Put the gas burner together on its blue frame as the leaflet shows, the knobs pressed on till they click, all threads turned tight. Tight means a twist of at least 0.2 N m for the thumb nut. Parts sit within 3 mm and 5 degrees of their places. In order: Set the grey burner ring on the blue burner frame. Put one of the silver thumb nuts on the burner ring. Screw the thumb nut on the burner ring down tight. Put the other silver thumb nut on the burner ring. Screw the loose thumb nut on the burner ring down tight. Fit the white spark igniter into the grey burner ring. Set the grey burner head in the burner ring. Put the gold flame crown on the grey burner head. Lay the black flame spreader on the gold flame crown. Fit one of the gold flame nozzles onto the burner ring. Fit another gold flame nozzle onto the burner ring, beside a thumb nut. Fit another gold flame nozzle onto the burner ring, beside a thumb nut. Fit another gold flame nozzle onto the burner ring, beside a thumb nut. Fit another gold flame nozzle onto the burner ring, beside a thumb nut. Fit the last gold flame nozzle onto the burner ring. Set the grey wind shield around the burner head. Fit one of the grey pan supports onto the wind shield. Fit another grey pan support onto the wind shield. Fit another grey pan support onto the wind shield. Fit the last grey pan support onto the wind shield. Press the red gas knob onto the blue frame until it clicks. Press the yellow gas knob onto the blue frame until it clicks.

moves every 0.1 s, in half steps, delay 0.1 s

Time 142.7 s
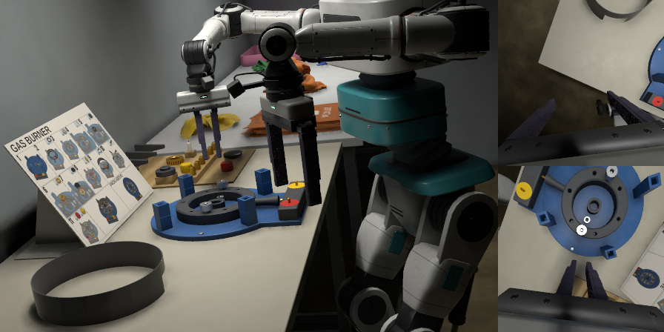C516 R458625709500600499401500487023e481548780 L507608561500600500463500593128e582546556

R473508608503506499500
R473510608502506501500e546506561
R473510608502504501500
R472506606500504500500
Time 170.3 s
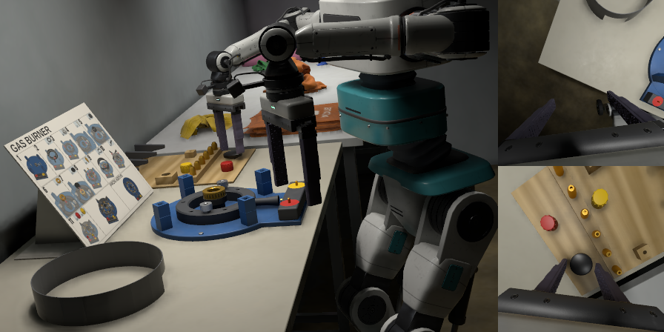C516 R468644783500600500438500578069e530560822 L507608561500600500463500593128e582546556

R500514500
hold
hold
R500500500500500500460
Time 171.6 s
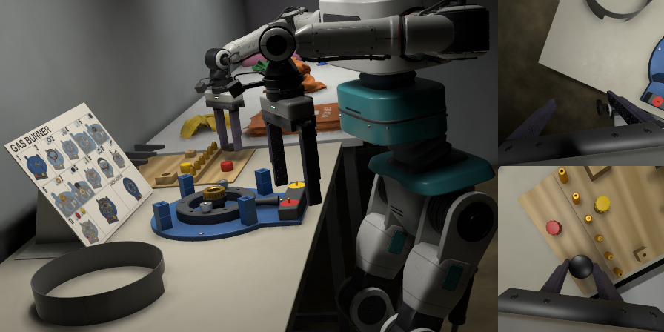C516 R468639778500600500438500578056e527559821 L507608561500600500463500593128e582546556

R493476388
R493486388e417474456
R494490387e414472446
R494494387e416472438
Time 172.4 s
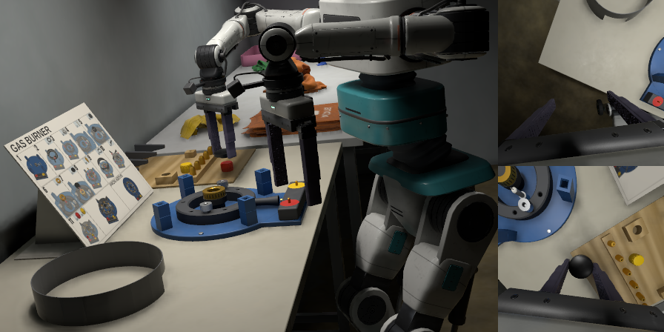C516 R465632730501600501438499578056e492550798 L507608561500600500463500593128e582546556

R493496388e445486409
R491494388e452486403
R491494388e460492400
R494494387e468498397
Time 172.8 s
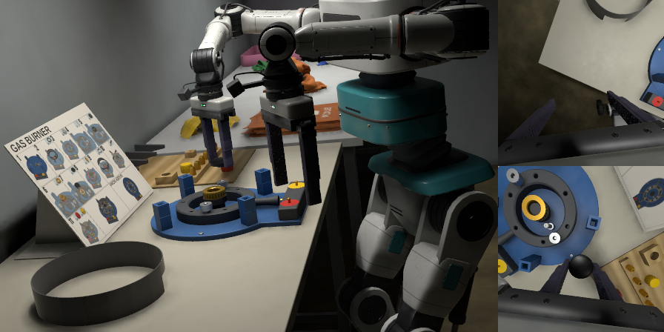C516 R464631705500600501438500578056e479547776 L507608561500600500463500593128e582546556

R494492387e476500394
R493492388e484502395
R493494393e492504401
R494496413e499504421
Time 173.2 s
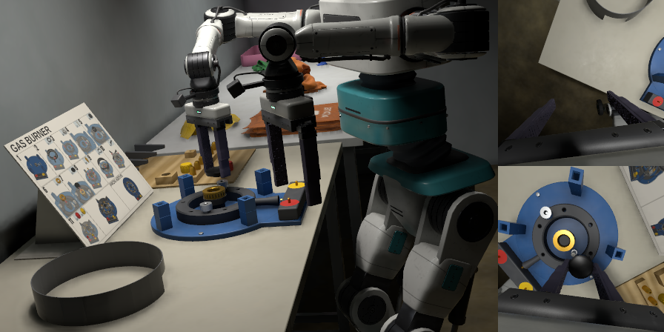C516 R463630680501600501438500578056e474547753 L507608561500600500463500593128e582546556

R495496439
R497496471
hold
R498500499
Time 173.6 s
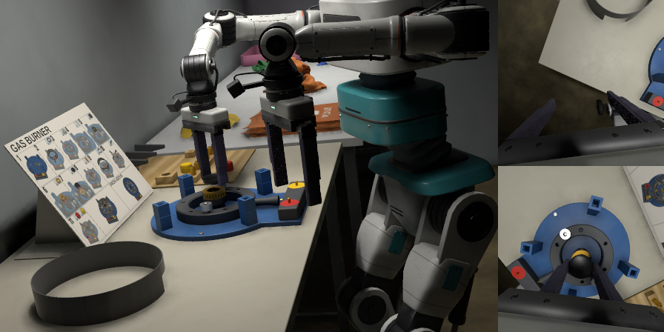C516 R462629666500600501438500578056e474548739 L507608561500600500463500593128e582546556

hold
hold
R494510498
R491522496501500498500
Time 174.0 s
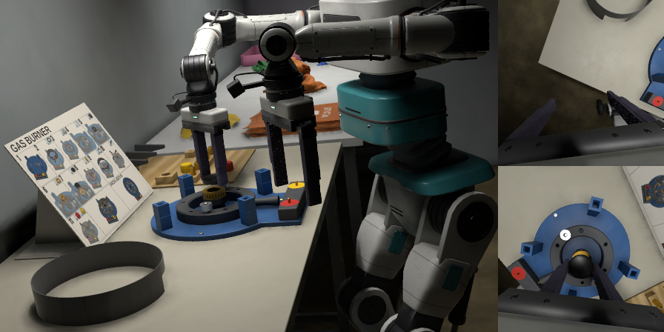C516 R462629666500600500438500578056e474548739 L507608561500600500463500593128e582546556

R493528497
R496524498
R500512500
hold
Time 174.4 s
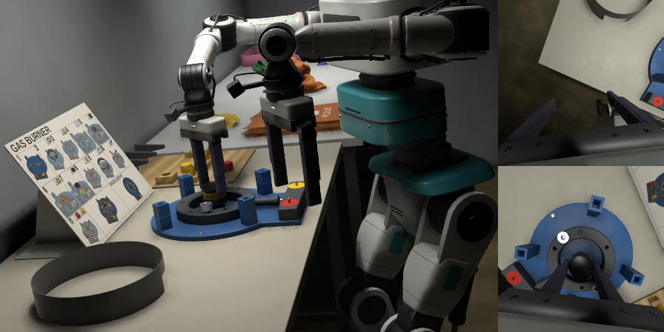C516 R461634665501600501438500578056e474551737 L507608561500600500463500593128e582546556

R500502500
hold
R500502500500500500510
hold
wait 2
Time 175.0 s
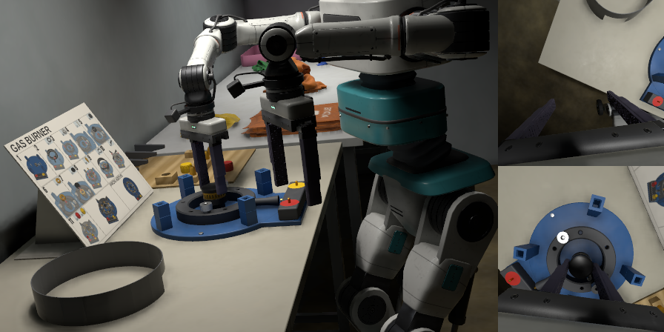C516 R461634665501600501438500578063e474551737 L507608561500600500463500593128e582546556

R500496500
R499474502
R499450508500500500462
R493440536
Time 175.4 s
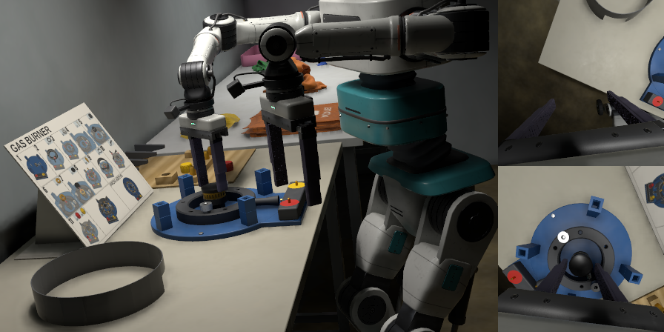C516 R461631666501600501438500578066e474551738 L507608561500600500463500593128e582546556

R486444568
R482472592
R481502605500500500500
R480518609
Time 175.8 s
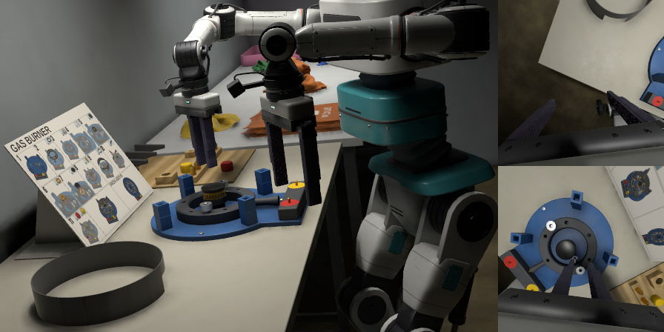C516 R458622681501600500438500578028e474545751 L507608561500600500463500593128e582546556

R480520609
R480522609e525504589
R480520609
R480520609
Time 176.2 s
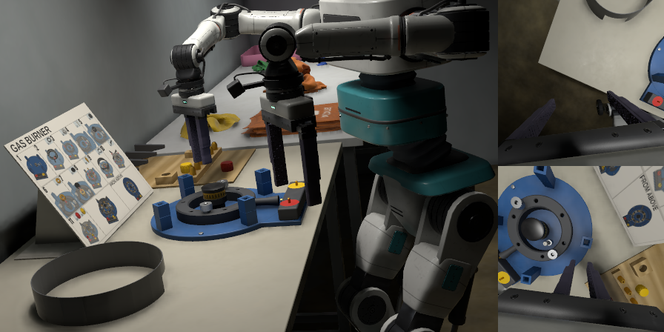C516 R453627705500600500438500578028e478547772 L507608561500600500463500593128e582546556

R480520609
R478520608
R481520607
R480520609
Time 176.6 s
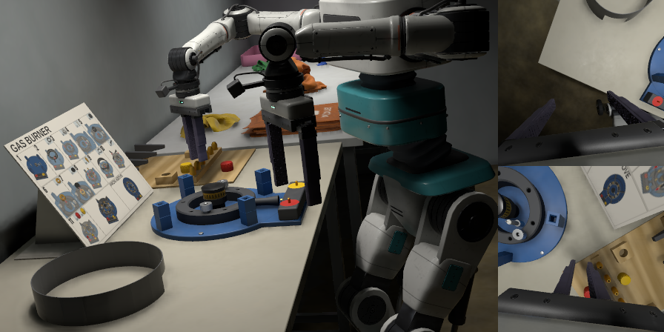C516 R448631729501600500438501578028e486550790 L507608561500600500463500593128e582546556

R480520604
R484516584e536502539
R488510558
R494504530
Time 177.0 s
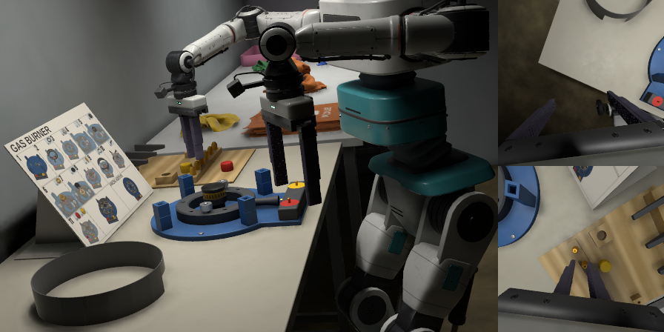C516 R444635749501600500438501578028e495553801 L507608561500600500463500593128e582546556

hold
hold
hold
R498500499499500502500
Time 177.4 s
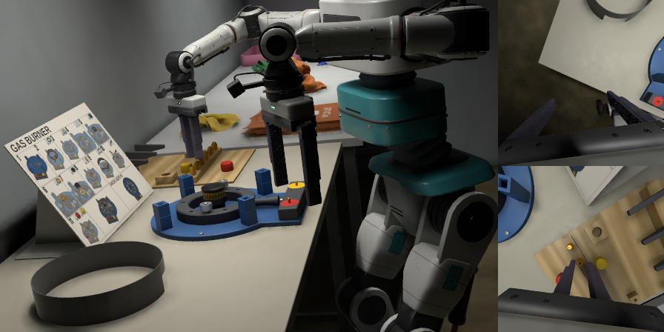C516 R444635751501600500438500578028e496553802 L507608561500600500463500593128e582546556

R498502499
R501516498
R502530496
R501536498
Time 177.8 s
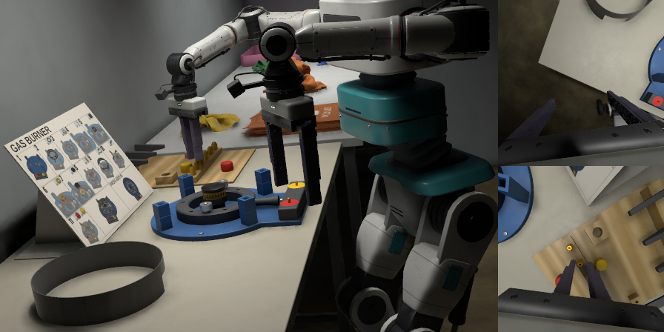C516 R444638751500600500438500578028e496553802 L507608561500600500463500593128e582546556

R501532498
R500518500
R500506500
hold
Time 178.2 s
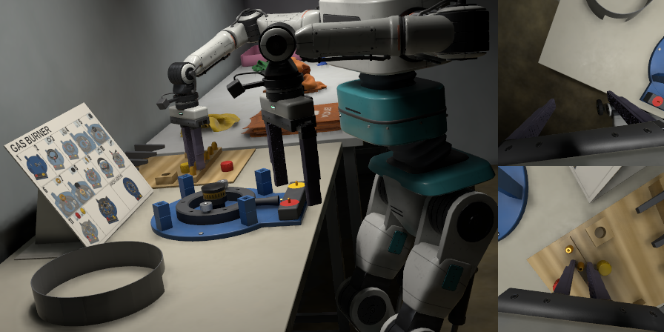C516 R444643751500600500438500578028e495555802 L507608561500600500463500593128e582546556

R502500501500500500471
hold
hold
hold
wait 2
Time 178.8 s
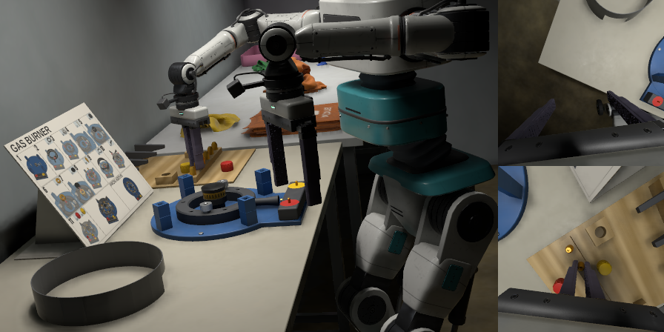C516 R444643751500600500438500578016e495555802 L507608561500600500463500593128e582546556

R500494500
R498472499
R500446496
R499422478
R499412456
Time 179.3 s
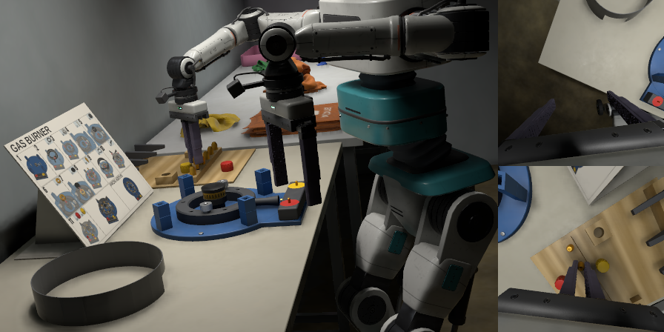C516 R444637750500600500438500578016e496554802 L507608561500600500463500593128e582546556

R496434427
R497466401e452474440
R495490389e445478425
R494500387
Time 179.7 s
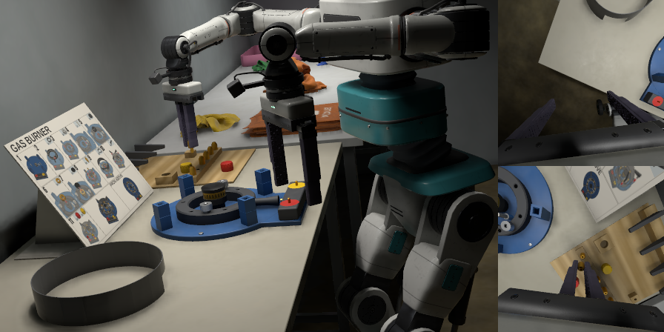C516 R443623735500600500438500578016e489548794 L507608561500600500463500593128e582546556

R494504387
R495502385
R496502387
R494502387
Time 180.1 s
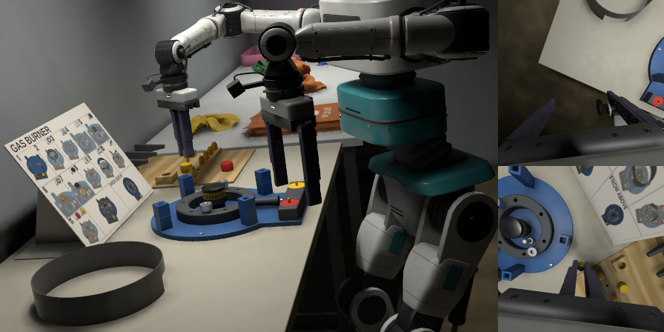C516 R442624711500600500438500578016e479547775 L507608561500600500463500593128e582546556

R496502387
R496504387
R495512389e491506394
R494522397
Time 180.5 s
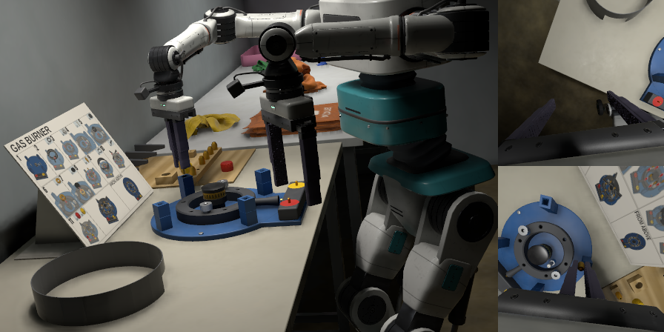C516 R442624686501600500438500578016e474548753 L507608561500600500463500593128e582546556

R496532429
R497540462
R497526486
R499510497
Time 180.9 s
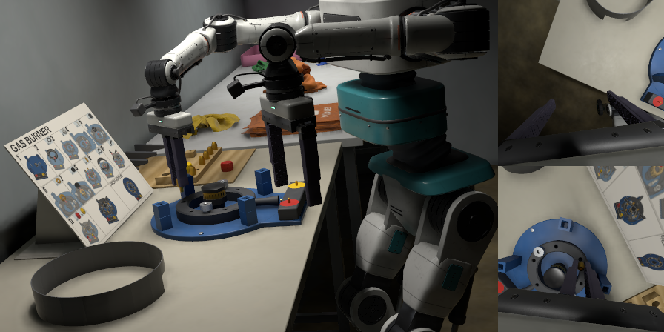C516 R441631670500600500438500578016e474552736 L507608561500600500463500593128e582546556

hold
hold
R499510502
R499520502501500498500
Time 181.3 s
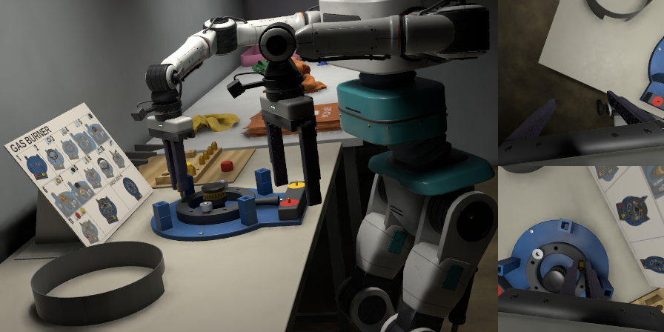C516 R441632669500600500438500578016e474552736 L507608561500600500463500593128e582546556

R499524502
R502522501
R500520500
R500518500
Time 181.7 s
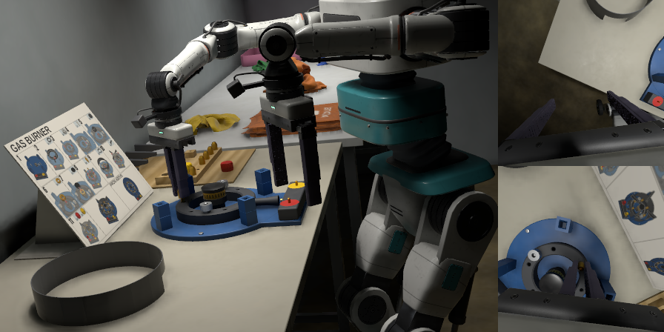C516 R441637669501600500438500578016e474555735 L507608561500600500463500593128e582546556

R500512500
hold
hold
R500500500500500500511
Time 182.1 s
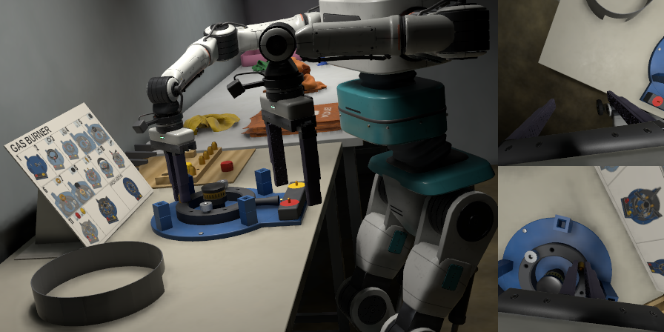C516 R441639669501600500438500578016e474556735 L507608561500600500463500593128e582546556

hold
hold
hold
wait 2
R500488500
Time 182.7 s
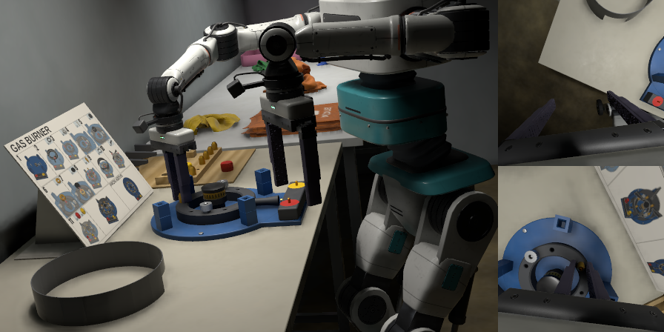C516 R441639669501600500438500578027e474556735 L507608561500600500463500593128e582546556

R500464500
R499446517
R501440548500504500500
R502450577500506500503
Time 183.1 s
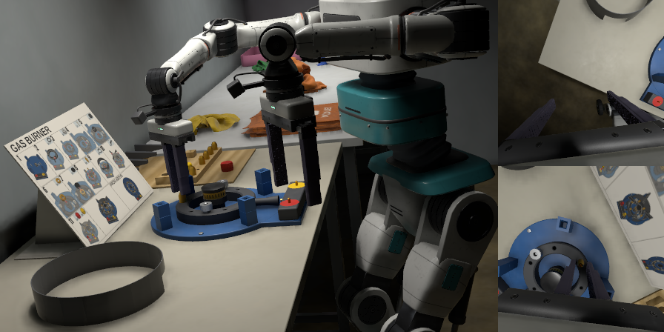C516 R441632671500600500438500578027e474553737 L507608561500600500463500593128e582546556

R501472596500506500500
R502492603500508500500
R501504605501508498500
R501510605501508498503
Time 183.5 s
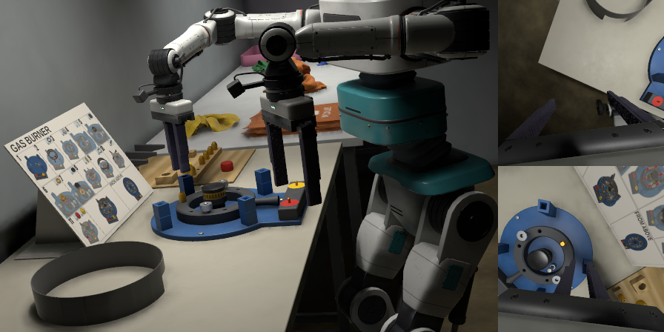C516 R441626690500600500442500581027e474548757 L507608561500600500463500593128e582546556

R501514605501508498500e526498587
R501514605500508500500
R501516605500508500500
R501518605501506498500
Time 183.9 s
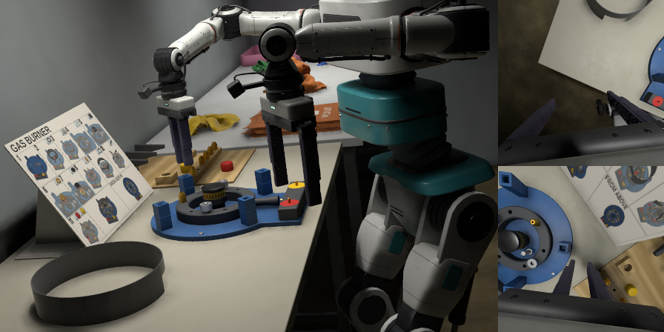C516 R441628713500600499447500585030e479548777 L507608561500600500463500593128e582546556

R503522601503506499500
R501524585502506501500
R502526562500504500500
R500520537
